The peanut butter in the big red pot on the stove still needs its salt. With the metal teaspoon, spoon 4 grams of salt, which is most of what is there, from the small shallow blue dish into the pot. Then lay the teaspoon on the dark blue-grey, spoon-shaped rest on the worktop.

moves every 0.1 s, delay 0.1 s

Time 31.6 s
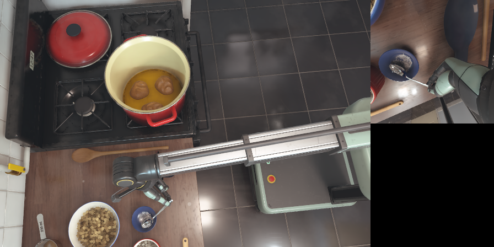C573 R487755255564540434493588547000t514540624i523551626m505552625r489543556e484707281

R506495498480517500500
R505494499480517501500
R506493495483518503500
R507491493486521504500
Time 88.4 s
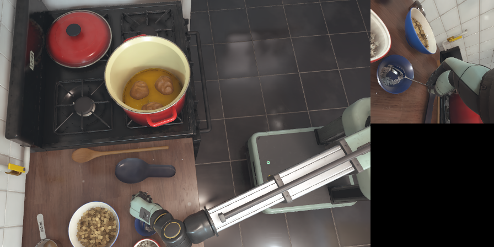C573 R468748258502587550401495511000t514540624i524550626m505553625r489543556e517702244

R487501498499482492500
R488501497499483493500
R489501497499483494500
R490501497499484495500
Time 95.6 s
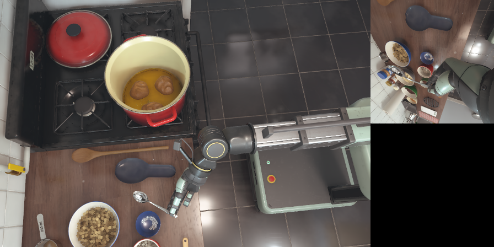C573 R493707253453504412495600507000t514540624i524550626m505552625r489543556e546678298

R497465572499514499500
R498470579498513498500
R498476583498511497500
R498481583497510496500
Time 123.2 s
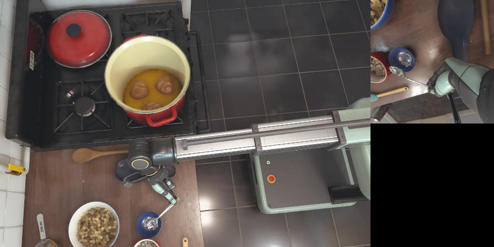C573 R494744255551531420487595528000t514540624i522550626m505552625r489543556e502701293

R514481464478551500500
R507480463480550503500t503518493m500494497
R502476467484547505500
R499465480490539505500
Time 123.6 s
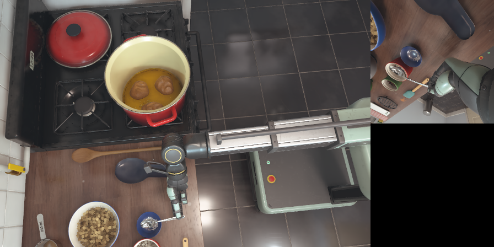C573 R496737242502510401498599510000t513540624i522550626m505552625r489543556e528702292

R498454494495532504500
R498441513498526504500
R498433528500522503500
R498433540500519503500
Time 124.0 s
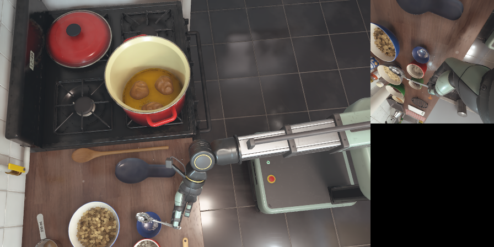C573 R494722241466504406496600506000t513540624i522550626m505552625r489543556e542690291

R498438548500516502500
R497449557500515501500
R497458564499514500500
R496466573499514499500
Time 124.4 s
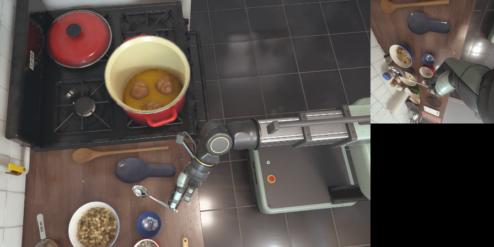C573 R493703257449504414496600507000t513540624i522550626m505552625r489543556e548675301

R497470580498513498500
R497475584498511497500
R497480584497510496500
R497484581496508493500
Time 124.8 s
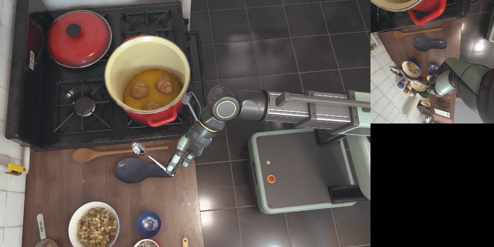C573 R491694283438504422499600506000t513540624i522550626m505552625r489543556e550668320

R498486578494507489500
R498484571491505484500
R497482564487504480500
R495481553479503476500
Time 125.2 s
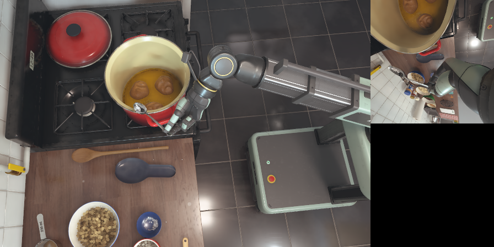C573 R490689308433507426512599498000t513540624i522550626m505552625r489543556e546662340

R492483544470503473500
R488486537462505471500
R485489533458506471500
R484492529458507472500
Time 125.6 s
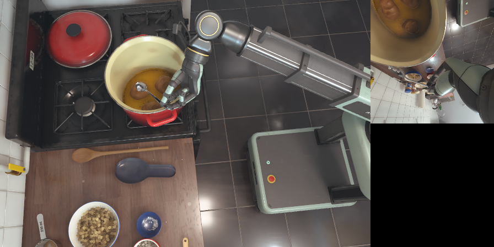C573 R487683322431504428540585466000t513540624i522550626m505552625r489543556e535662360

R483493525461507474500
R483495522466508477500
R484496519470508480500
R489498512480506486500
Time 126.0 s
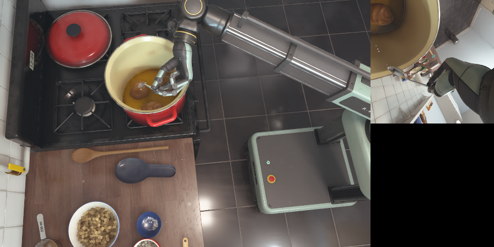C573 R481681330425496435556549433000t513540624i522550626m506552625r489543556e528670372

R494499507
hold
hold
Rt502518493i499489495m500494498
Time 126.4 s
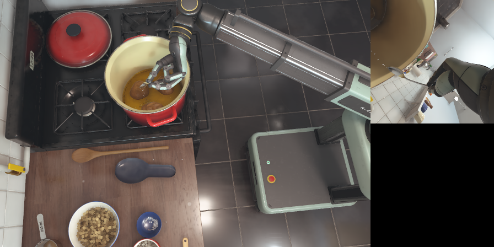C573 R479681333422495438557534425000t513540624i522550626m506552625r489543556e527673374

hold
hold
Ri497492497m500492496
hold
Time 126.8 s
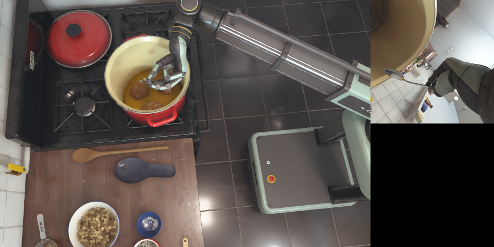C573 R479681333422495438557534425000t513540624i524548625m506554626r489543556e527673374

hold
hold
Rt503517493i497491496m499491495
hold
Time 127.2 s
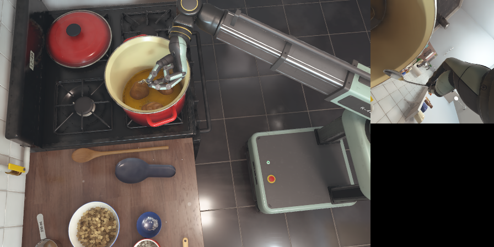C573 R479681333422495438557534425000t513540624i523549625m507553626r489543556e527673374

hold
hold
hold
hold
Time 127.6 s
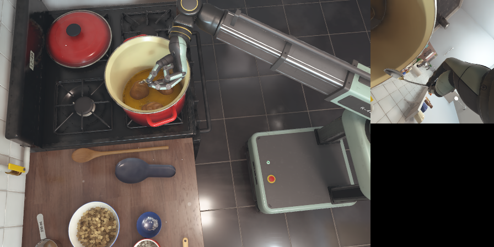C573 R479681333422495438557534425000t513540624i523549625m507553625r489543556e527673374

hold
hold
hold
hold
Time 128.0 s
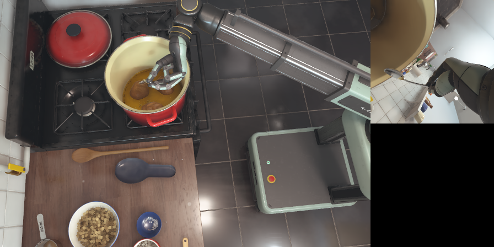C573 R479681333422495438557534425000t513540624i523549625m507553625r489543556e527673374

hold
Rt504518493
hold
hold
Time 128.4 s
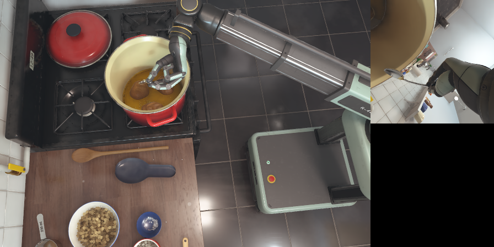C573 R479681333422495438557534425000t513540624i523549625m507553625r489543556e527673374

hold
hold
hold
hold
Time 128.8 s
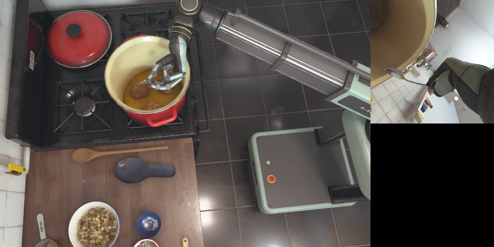C573 R479681333422495438557534425000t513540624i523549625m507553625r489543556e527673374

hold
hold
hold
Rt505518493i498491496m498490495
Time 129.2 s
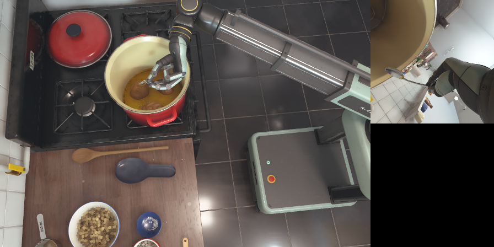C573 R479681333422495438557534425000t513540624i523549625m507553625r489543556e527673374

hold
hold
Rm500493496
hold
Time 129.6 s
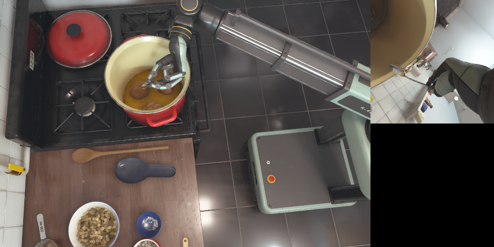C573 R479681333422495438557534425000t514540624i524550625m505552625r489543556e527673374

hold
hold
hold
hold
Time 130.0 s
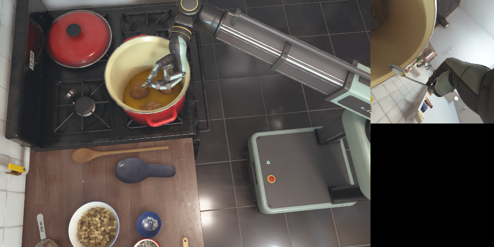C573 R479681333422495438557534425000t514540624i524550625m505552625r489543556e527673374

hold
hold
hold
hold
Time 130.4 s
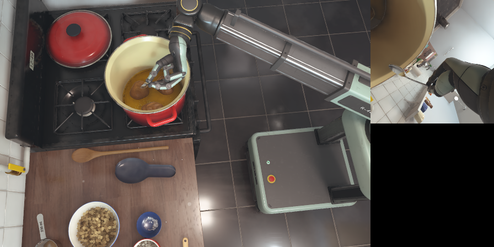C573 R479681333422495438557534425000t514540624i524550625m505552625r489543556e527673374

Rt503517493
hold
hold
hold
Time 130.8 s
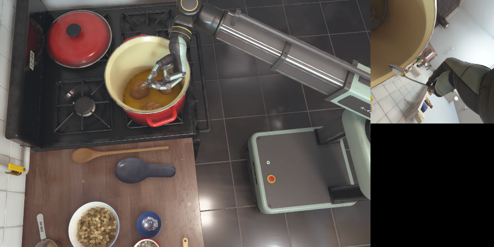C573 R479681333422495438557534425000t514540624i524550625m505552625r489543556e527673374

hold
hold
hold
hold
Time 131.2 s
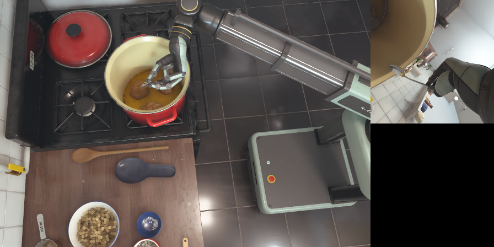C573 R479681333422495438557534425000t514540624i524550625m505552625r489543556e527673374

hold
hold
hold
hold
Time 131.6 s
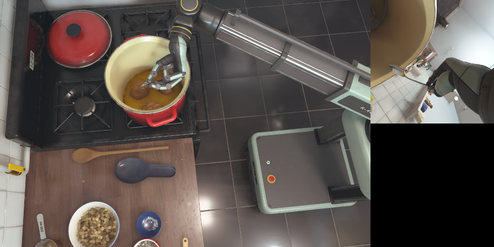C573 R479681333422495438557534425000t514540624i524550625m505552625r489543556e527673374

hold
hold
hold
hold
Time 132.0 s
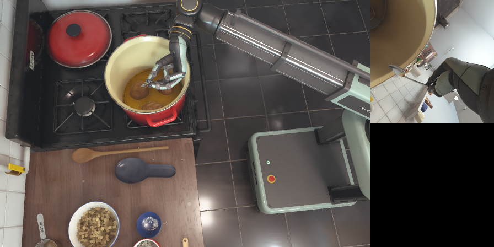C573 R479681333422495438557534425000t514540624i524550625m505552625r489543556e527673374

hold
hold
hold
hold
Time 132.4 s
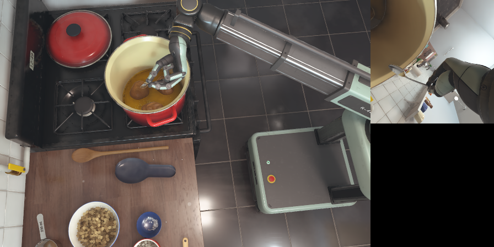C573 R479681333422495438557534425000t514540624i524550625m505552625r489543556e527673374

hold
hold
hold
hold
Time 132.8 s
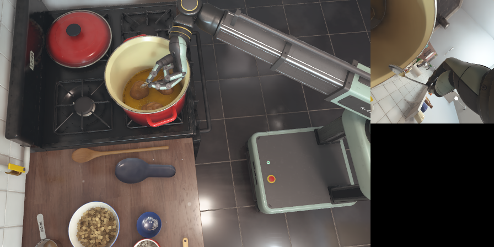C573 R479681333422495438557534425000t514540624i524550625m505552625r489543556e527673374

hold
R502492486505498503500
R505485472510497507500
R506482456513496508500
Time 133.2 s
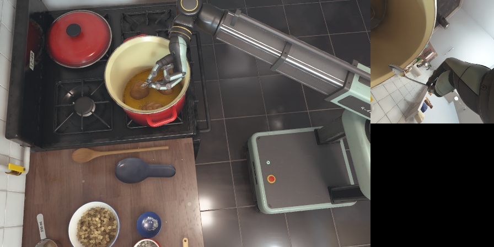C573 R479680331422495437557537427000t514540624i524550625m505552625r489543556e527670371

R506486446513497508500
R504494435511498505500
R503501425509500504500
R501506416507501502500
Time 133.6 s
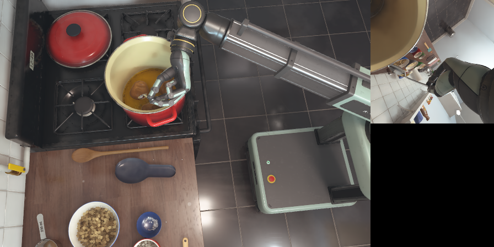C573 R482676313425498434556551434000t514540624i524550625m505552625r489543556e529664353

R500510411505503501500
R499515413502504500500
R498522417500505499500t502517494
R496530422497506498500
